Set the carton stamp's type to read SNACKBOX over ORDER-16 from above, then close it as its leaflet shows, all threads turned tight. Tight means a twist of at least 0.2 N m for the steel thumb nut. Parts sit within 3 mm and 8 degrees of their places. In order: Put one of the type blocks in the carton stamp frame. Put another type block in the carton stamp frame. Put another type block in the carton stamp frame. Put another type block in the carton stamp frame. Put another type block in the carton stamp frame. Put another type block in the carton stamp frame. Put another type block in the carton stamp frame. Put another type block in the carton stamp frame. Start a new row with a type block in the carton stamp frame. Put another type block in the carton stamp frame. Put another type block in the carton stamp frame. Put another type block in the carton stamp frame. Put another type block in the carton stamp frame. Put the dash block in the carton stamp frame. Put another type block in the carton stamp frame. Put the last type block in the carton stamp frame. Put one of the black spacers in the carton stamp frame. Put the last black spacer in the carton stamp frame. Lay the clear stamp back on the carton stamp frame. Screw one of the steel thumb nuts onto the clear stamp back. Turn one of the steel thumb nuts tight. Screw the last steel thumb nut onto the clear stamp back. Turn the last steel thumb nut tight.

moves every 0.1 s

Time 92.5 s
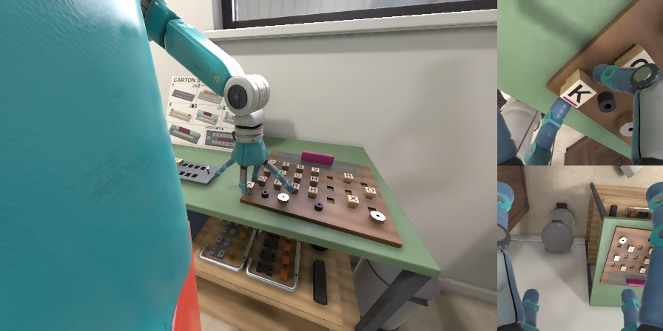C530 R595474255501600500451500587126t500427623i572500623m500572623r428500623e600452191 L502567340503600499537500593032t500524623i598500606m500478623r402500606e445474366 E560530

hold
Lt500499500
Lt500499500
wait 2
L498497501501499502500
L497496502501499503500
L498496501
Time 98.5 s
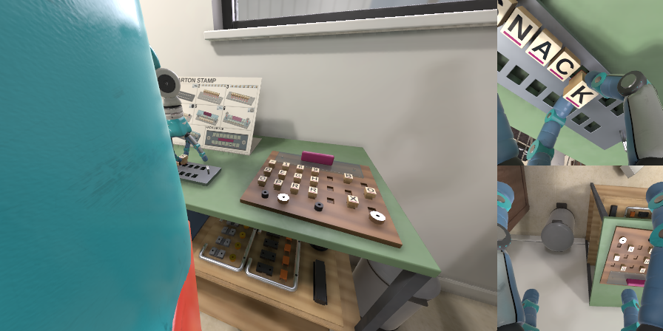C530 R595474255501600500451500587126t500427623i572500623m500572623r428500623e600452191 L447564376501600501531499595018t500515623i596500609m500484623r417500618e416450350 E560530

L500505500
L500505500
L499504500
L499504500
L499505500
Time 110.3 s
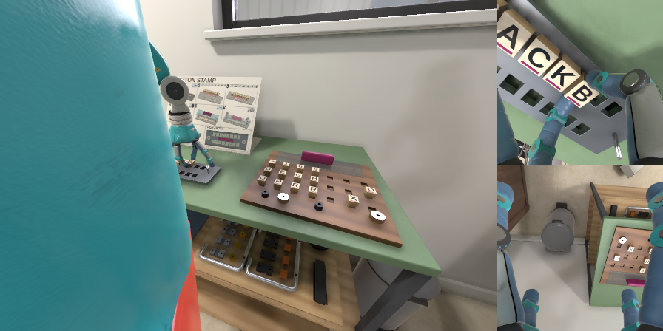C530 R595474255501600500451500587126t500427623i572500623m500572623r428500623e600452191 L452568374500600499532501595018t500516623i596500609m500485624r417500618e419453353 E560530

hold
L499499500
hold
Lt500487493i502500498m500519490
Lt500496498i501500499m500507497
L499498500t500501500i499500500m500499500
L500497500t500502500m500498500
L500496500t500503500m500497500
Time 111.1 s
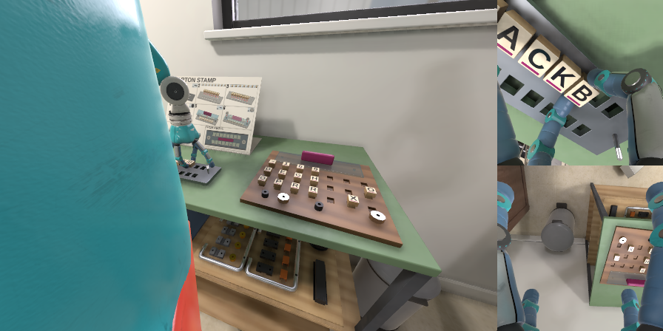C530 R595474255501600500451500587126t500427623i572500623m500572623r428500623e600452191 L452568374500600499532501595022t500518623i594500610m500483624r417500618e419454353 E560530

L500490499t500504500i502500498m500496500
L502482498t500506500m500493499r494500496
L515476495t500503500m500495499r490500494
L530475491r490500494
L543484487i502500498r494500496
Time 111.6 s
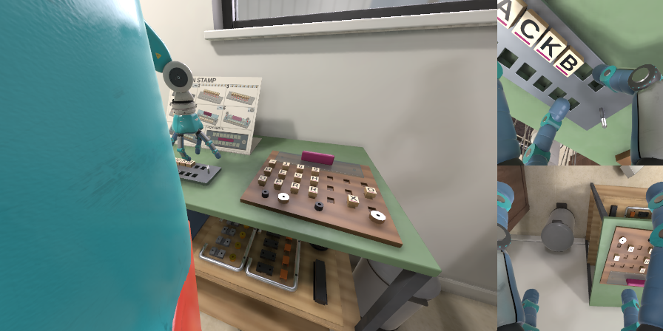C530 R595474255501600500451500587126t500427623i572500623m500572623r428500623e600452191 L459559372500600499532501595033t500523623i593500611m500477623r409500613e418450351 E560530

L550493485500501500500r495500496
L553498484
L554499484500501500500i502500498
L553499484i504500496e532521520
L552499483500501500500
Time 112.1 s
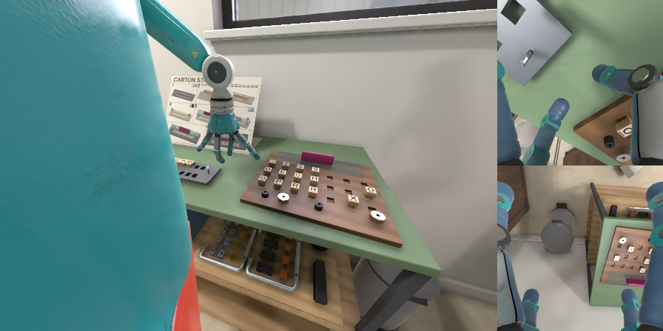C530 R595474255501600500451500587126t500427623i572500623m500572623r428500623e600452191 L487558363500600499533501594034t500523623i591500613m500476623r404500609e430460360 E560530

L553498484501501500500
L552499484
L553498483
L552498483500501499500
L552498484
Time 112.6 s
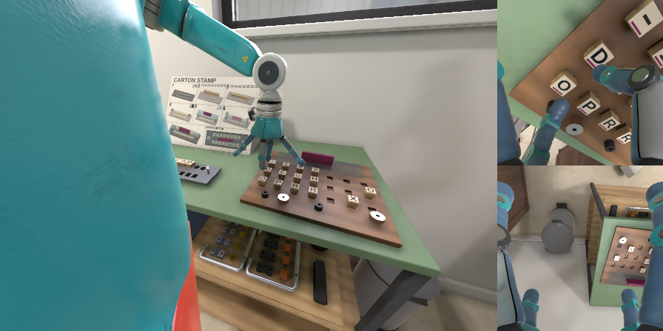C530 R595474255501600500451500587126t500427623i572500623m500572623r428500623e600452191 L515558355500600500534501594034t500523623i592500612m500476623r404500609e452472367 E560530

L552498484500501500500e549513501
L553498483
L553498483501501500500
L553498484
L552499484500501499500
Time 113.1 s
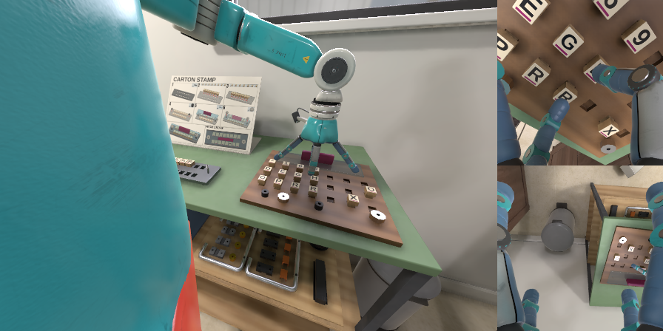C530 R595473255501600500451500587126t500427623i572500623m500572623r428500623e600451191 L544557346499600500536500593034t500523623i592500612m500476623r404500609e479478364 E560530

L552498483
L552499483
L550500484501501500500
L545503486
L532508490
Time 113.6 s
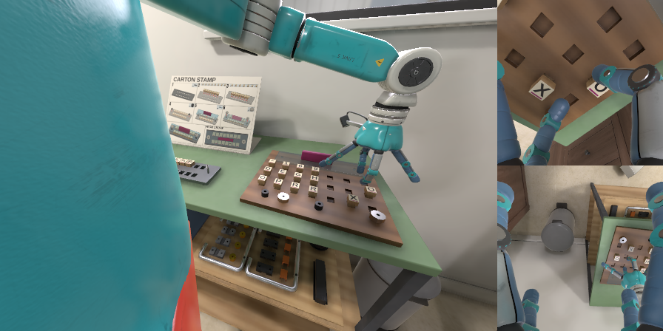C530 R595473255501600500451500587126t500427623i572500623m500572623r428500623e600451191 L571559338499600500537500593034t500523623i592500612m500476623r404500609e504484352 E560530

L517512494500500499500
L506508498
hold
hold
hold
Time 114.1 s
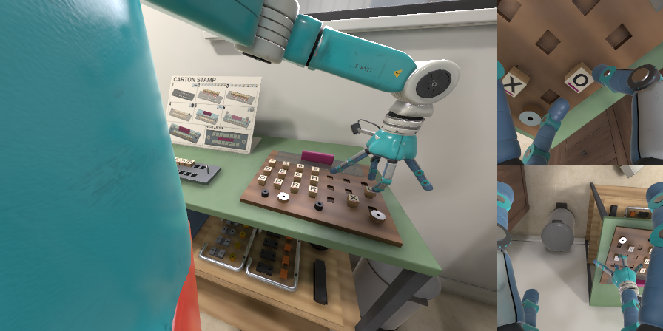C530 R595473255501600500451500587126t500427623i572500623m500572623r428500623e600451191 L576562336500600500537500593034t500523623i592500612m500476623r404500609e508487348 E560530

L499505500
L499511499
L499512499
L499509500
L499505499
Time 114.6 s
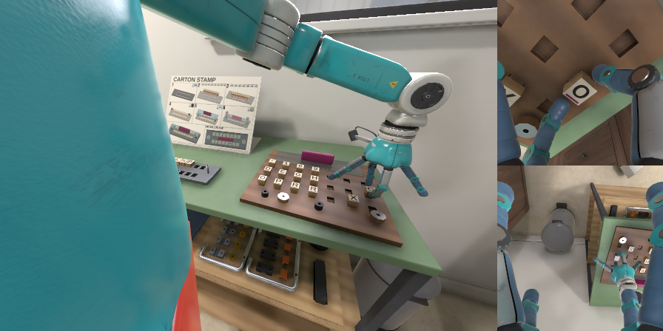C530 R595473255501600500451500587126t500427623i572500623m500572623r428500623e600451191 L576567336500600500537500593034t500523623i592500612m500476623r404500609e508490347 E560530

hold
hold
hold
L499498500t500493500i504500497m500504501r497500497
hold
Lm500505500r497500497
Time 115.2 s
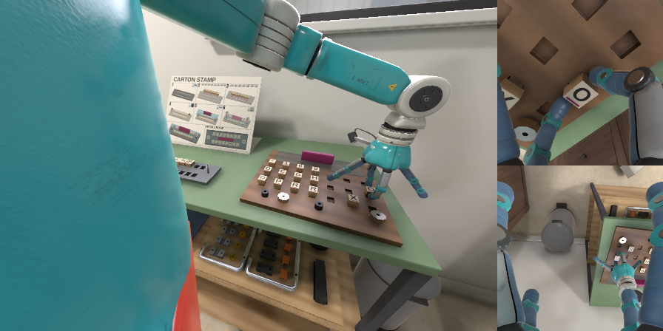C530 R595473255501600500451500587126t500427623i572500623m500572623r428500623e600451191 L576568336500600500537500593027t500518623i594500611m500478624r403500607e508490347 E560530

Lt500498500i503500497m500505499r499500499
Li503500497
Li503500497m500504499
Lm500505499
Lm500506499
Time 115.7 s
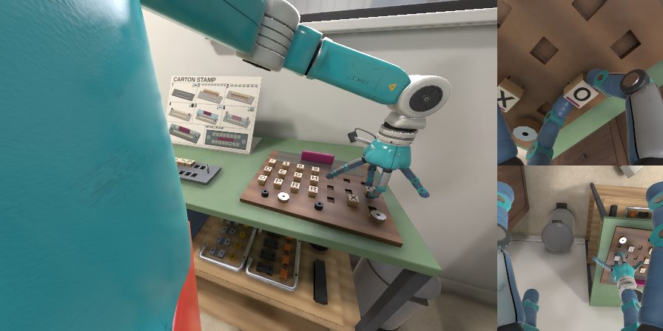C530 R595473255501600500451500587126t500427623i572500623m500572623r428500623e600451191 L576568336500600500537500593022t500517623i598500607m500482624r401500606e508490347 E560530

Lt500498500m500506499
Lt500497499m500506498
Lt500496498
Lt500495497m500505497
Lt500496498i498500502r503500502
Lt500490496i496500504m500515493r505500504
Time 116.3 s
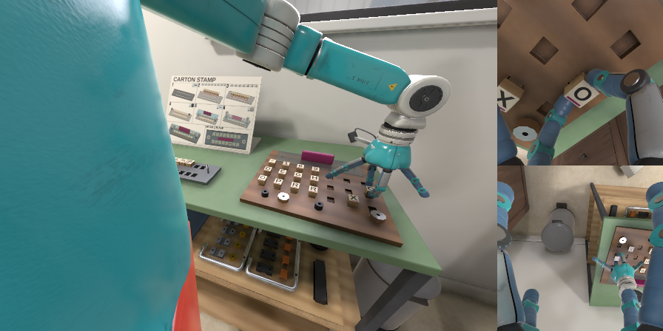C530 R595473255501600500451500587126t500427623i572500623m500572623r428500623e600451191 L576568336500600500537500593020t500517623i598500607m500483623r402500607e508490347 E560530

L499498499t500484492i495500504m500524487r505500504
L499497499t500482490i495500504m500526484r505500504
L500495500i495500504r505500504
L500489500i495500504m500525485r505500504
L497481500t500483491i495500504r505500504
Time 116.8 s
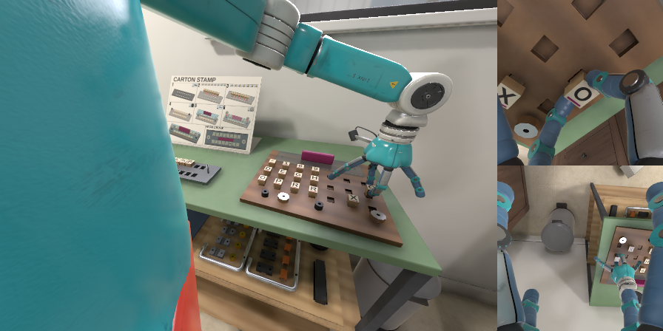C530 R595473255501600500451500587126t500427623i572500623m500572623r428500623e600451191 L576566336500600500537500593018t500516623i591500613m500485623r409500613e508489348 E560530

L488471502i495500504r506500504
L477466507i494500504r506500504
L462475511500499500500i494500504r506500503
L452489514i494500504r506500503
L446498516i494500503r505500503
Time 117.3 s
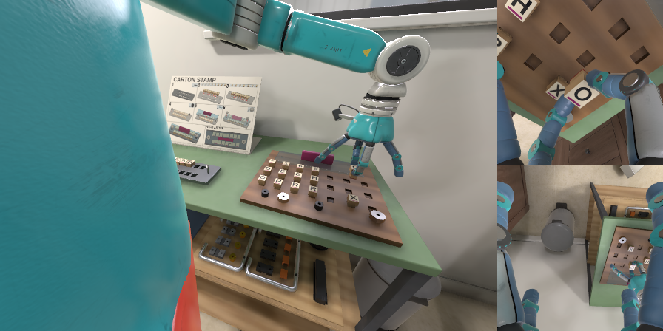C530 R595473255501600500451500587126t500427623i572500623m500572623r428500623e600451191 L561554341500600500536500593018t500516623i583500618m500485623r418500618e494480358 E560530

L445499516
L446499515500499500500
L446499515i497500501r504500502e451486512
L445499516i496500502r504500502e452485508
L446499516e451486506
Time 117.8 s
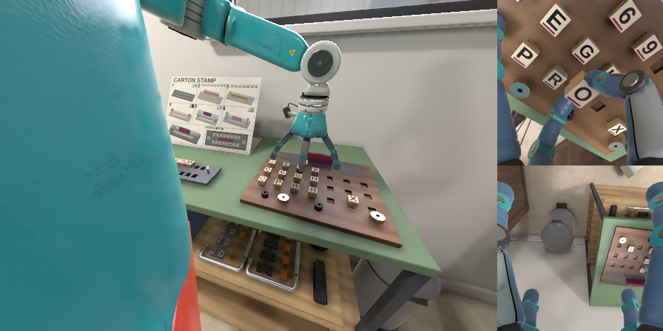C530 R595474255501600500451500587126t500427623i572500623m500572623r428500623e600452191 L533555349501600500535499594018t500516623i577500621m500485623r422500621e467475367 E560530

L446500515499499501500e451485501
L446499515
L446498516500499500500
L446499516
L446499515
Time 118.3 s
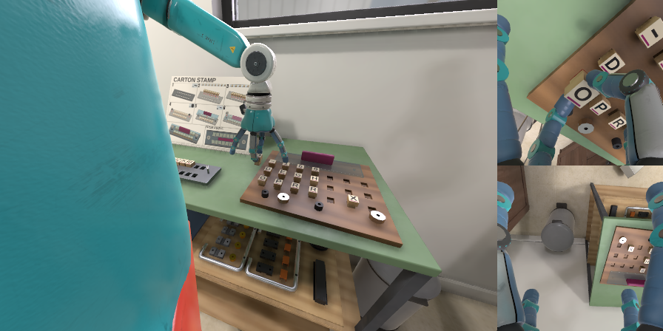C530 R595474255501600500451500587126t500427623i572500623m500572623r428500623e600451191 L504554358501600500534500594018t500516623i575500622m500485623r424500621e441465364 E560530

L446499515500499501500
L446499516
L446499516
L446499516500499500500
L447501515
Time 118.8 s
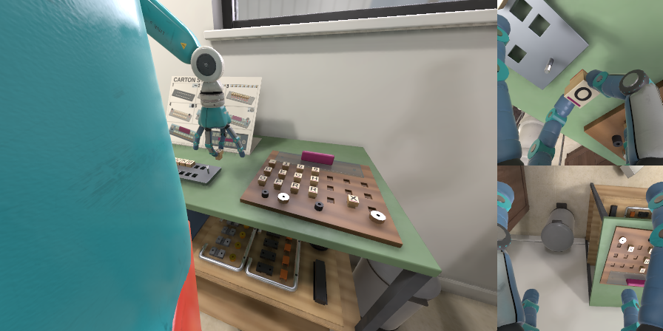C530 R595474255501600500451500587126t500427623i572500623m500572623r428500623e600452191 L475554367500600500533500594018t500516623i575500622m500485623r424500621e422454355 E560530

L450507514
L458513512
L475517508
L490518503
L498512500
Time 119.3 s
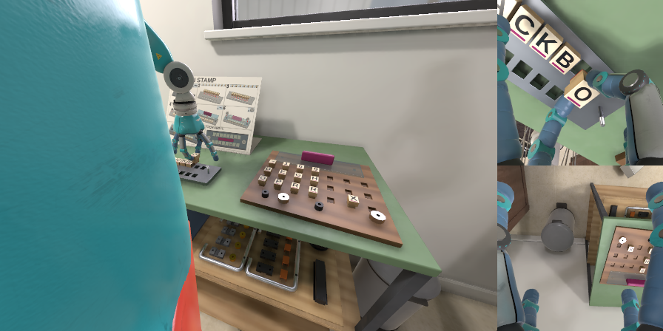C530 R595474255501600500451500587126t500427623i572500623m500572623r428500623e600452191 L458562372500600500532500595018t500516623i575500622m500485623r424500621e418451352 E560530

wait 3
L500499500
hold
L500499500
L500499500
hold
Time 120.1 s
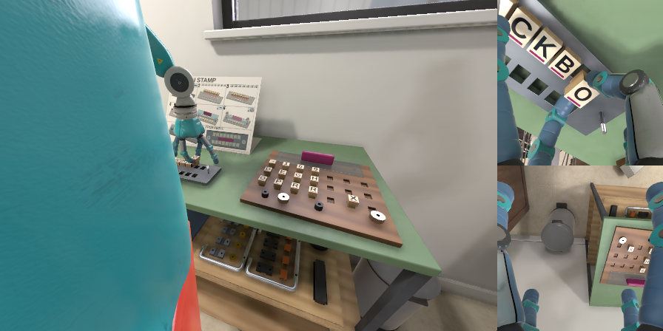C530 R595474255501600500451500587126t500427623i572500623m500572623r428500623e600452191 L458563372500600500532500595018t500516623i575500622m500485623r424500621e419452352 E560530

hold
Li509500495r493500496
Li510500495
Li510500495r494500497
Li509500494
Li507500495
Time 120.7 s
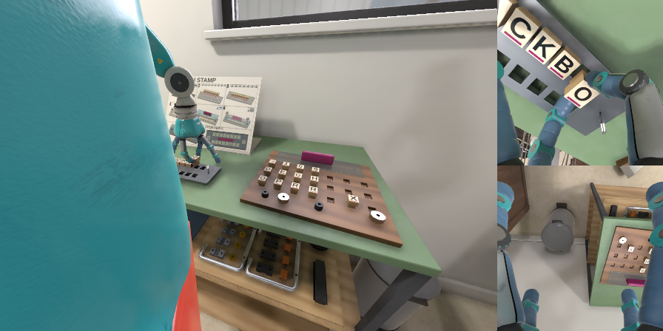C530 R595474255501600500451500587126t500427623i572500623m500572623r428500623e600452191 L458563372500600500532500595018t500516623i586500617m500485623r417500618e419452352 E560530

hold
Li507500495
Li506500495
hold
hold
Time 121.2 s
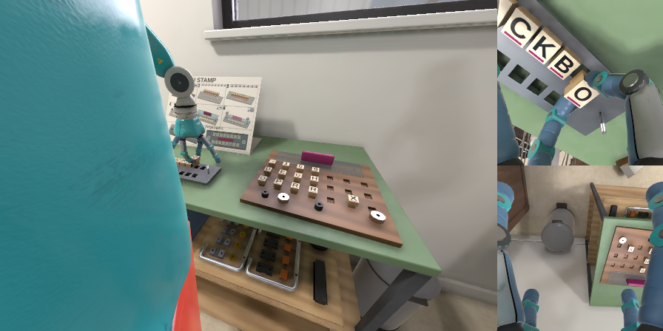C530 R595474255501600500451500587126t500427623i572500623m500572623r428500623e600452191 L458563372500600500532500595018t500516623i594500611m500485623r417500618e419452352 E560530

hold
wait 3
L499500499
L499502499501500499500
L500504499502500499500
L500504500
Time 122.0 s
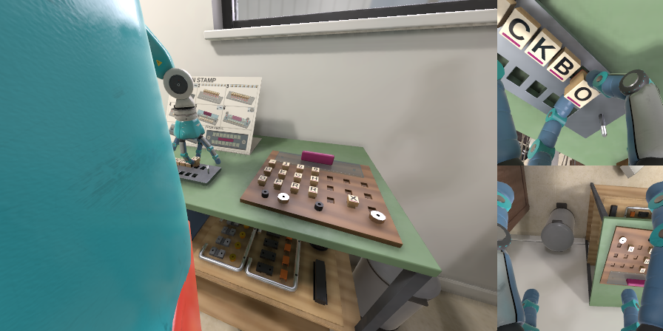C530 R595474255501600500451500587126t500427623i572500623m500572623r428500623e600452191 L458564372501600502532498595018t500516623i592500612m500485623r417500618e419452352 E560530

L499504500
L499504500
L500504499
L500504499
L499504500
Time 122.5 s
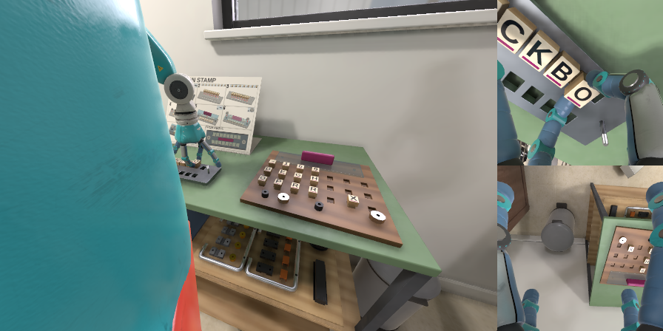C530 R595474255501600500451500587126t500427623i572500623m500572623r428500623e600452191 L458567372501600502532498595018t500516623i592500612m500485623r417500618e420454354 E560530

L499503500
L499502499
L500501499
hold
hold
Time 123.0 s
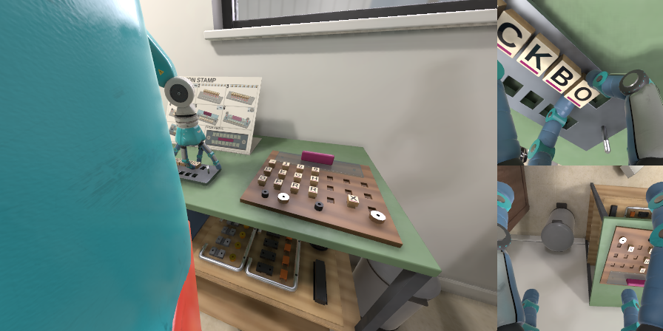C530 R595474255501600500451500587126t500427623i572500623m500572623r428500623e600452191 L458569372501600502532498595018t500516623i592500612m500485623r417500618e420455354 E560530

L500498500t500486493m500521489
Lt500495498i501500499m500508497
L499497500t500501500i501500500m500499500
L499496500t500502500m500498500
L500490499t500503499i501500499m500497499
L502483498t500504499m500497499
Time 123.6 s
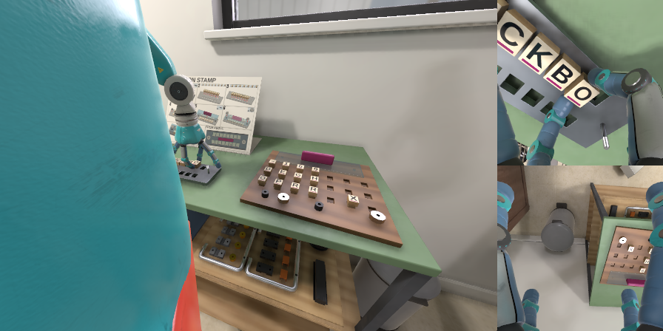C530 R595474255501600500451500587126t500427623i572500623m500572623r428500623e600452191 L458567372501600502532498595023t500519623i592500612m500482624r417500618e420454353 E560530

L512477494t500506500i502500498m500494500r494500496
L525475489t500504500i503500497m500495500r491500494
L538482484i503500497r489500493
L546493481i503500498r492500494
L550499480499501500500r495500496
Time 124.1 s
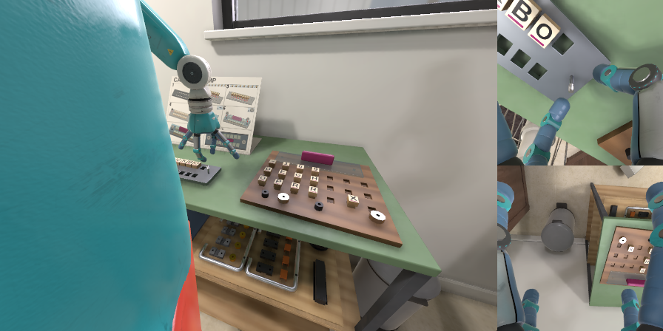C530 R595474255501600500451500587126t500427623i572500623m500572623r428500623e600452191 L473558366501600502532498595034t500524623i595500609m500477623r407500611e422454355 E560530

L549499479i501500499r497500497
L549498479500501500500e533520519
L549498479500501500500
L549498479500501500500
L548499479
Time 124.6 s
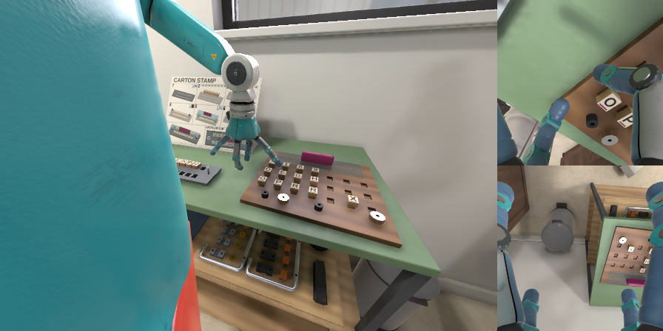C530 R595474255501600500451500587126t500427623i572500623m500572623r428500623e600452191 L497558355500600501534499594034t500524623i596500609m500477623r404500609e440466364 E560530

L548499479500501500500
L549499478
L550498479
L549498479500501500500e548514500
L549498479e550511496
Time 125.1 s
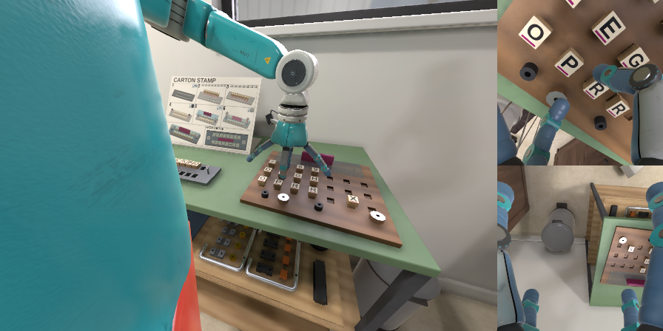C530 R595474255501600500451500587126t500427623i572500623m500572623r428500623e600452191 L526558343500600501535499593034t500524623i596500608m500477623r404500608e464476367 E560530

L548498479499501500500
L549498479
L548499479500501499500
L546501479
L541503481
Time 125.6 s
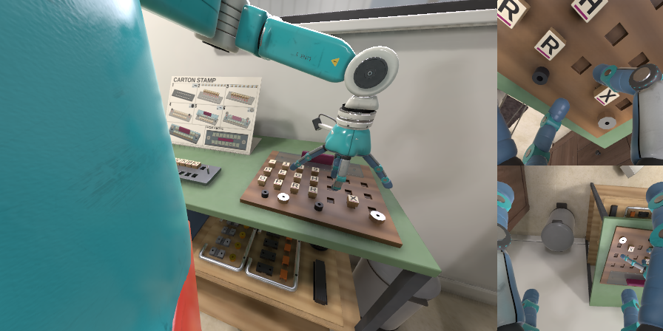C530 R595474255501600500451500587126t500427623i572500623m500572623r428500623e600452191 L552558332500600500537500593034t500524623i596500608m500477623r404500608e490482360 E560530

L528508487
L515512493
L505509498
hold
hold
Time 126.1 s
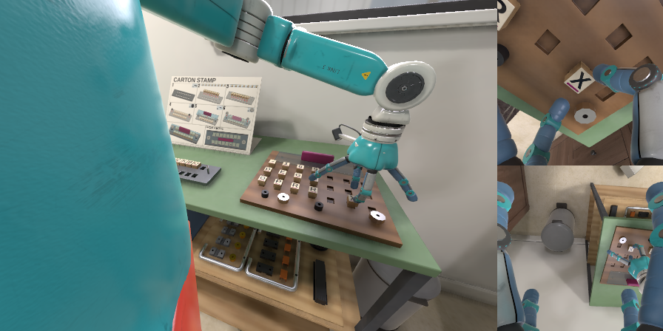C530 R595474255501600500451500587126t500427623i572500623m500572623r428500623e600452191 L561563328500600500537500593034t500524623i596500608m500477623r404500608e498486355 E560530

hold
hold
L499505499
L499510499
L499511500
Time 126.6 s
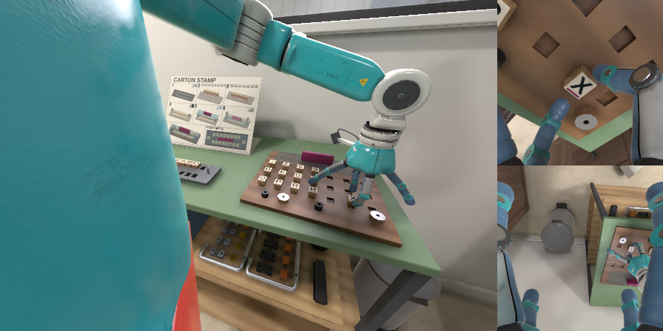C530 R595474255501600500451500587126t500427623i572500623m500572623r428500623e600452191 L561566328500600500537500593034t500524623i596500608m500477623r404500608e498488355 E560530

L499509500
L499505499
hold
hold
Lt500493501i502500498m500504501r498500498
hold
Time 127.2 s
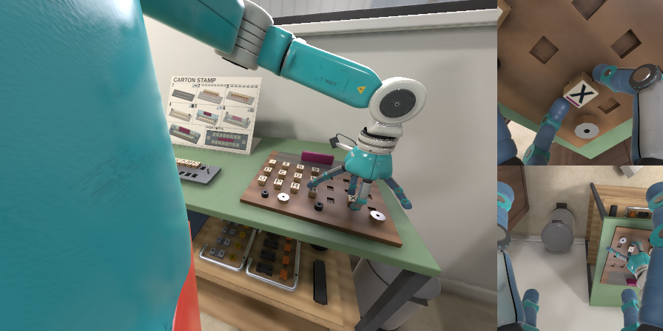C530 R595474255501600500451500587126t500427623i572500623m500572623r428500623e600452191 L561568328500600500537500593032t500523623i596500608m500477623r404500608e498489355 E560530

Lt500494500i502500498m500505500r498500498
Lm500505499
hold
hold
Lt500498500m500504499
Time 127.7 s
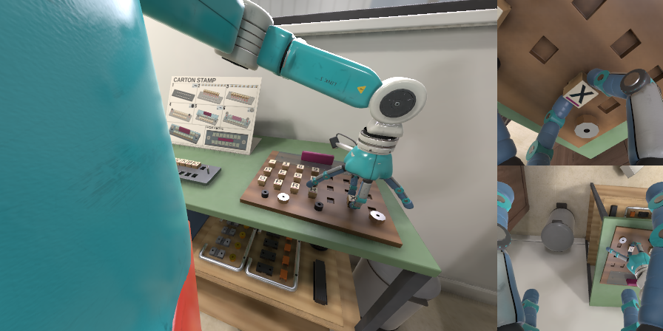C530 R595474255501600500451500587126t500427623i572500623m500572623r428500623e600452191 L561568328500600500537500593022t500518623i598500607m500482623r402500607e498489355 E560530

Lm500505499
Lt500497499m500506498
Lt500496498m500507498
Lt500495498
Lt500495497
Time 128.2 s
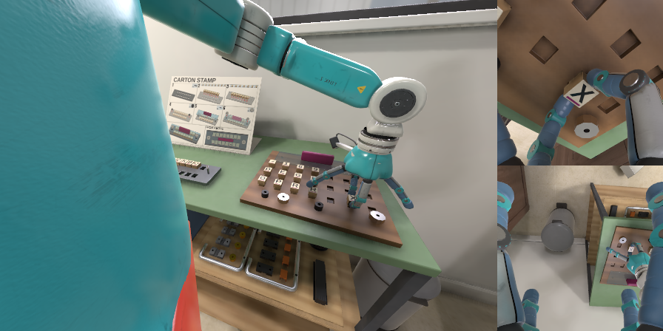C530 R595474255501600500451500587126t500427623i572500623m500572623r428500623e600452191 L561568328500600500537500593020t500517624i598500607m500483624r402500607e498489355 E560530

Lt500496499i498500502m500505498r501500502
Lt500490496i497500503m500515493r503500503
L499498500t500485492i495500504m500523486r505500504
L499497500t500482490i495500504m500526484r505500504
L499495500i495500504m500526484r505500504
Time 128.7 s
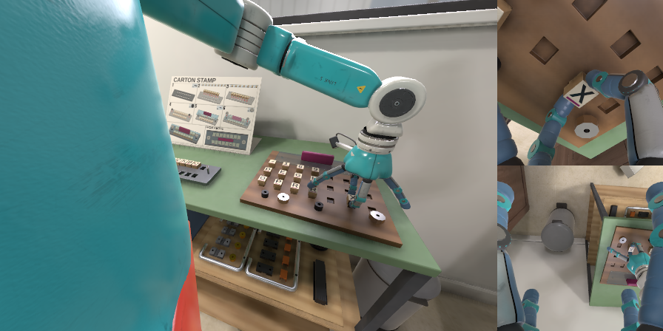C530 R595474255501600500451500587126t500427623i572500623m500572623r428500623e600452191 L561568328500600500537500593018t500516623i594500610m500484623r407500610e498489355 E560530

L500490499i495500504r505500504
L498482500i495500504r505500504
L490472503i494500504r506500504
L480467508i494500504r506500504
L467475514i494500504r506500504
